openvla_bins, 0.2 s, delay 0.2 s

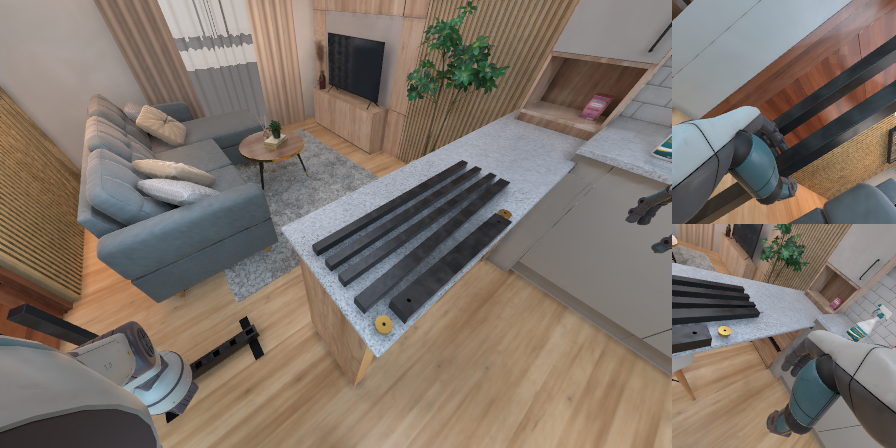R 744 16 530, 1 70 72, 34 -68 65, 75, tips 22 10 153, 30 105 155, 6 106 155. L -761 503 833, -61 -55 57, 80 -44 42, 43, tips 21 -26 153, 30 -90 154, 6 -90 154. Base. Head 20 46. Camera 1392, 0 -69 -72

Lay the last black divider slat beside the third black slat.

128 128 128 128 128 128 160 128 128 128 128 128 128 128 128 128 128 128 128 128 128 128 69 128 126 128 128 130 128 127 127 128 128 128 128 128 128
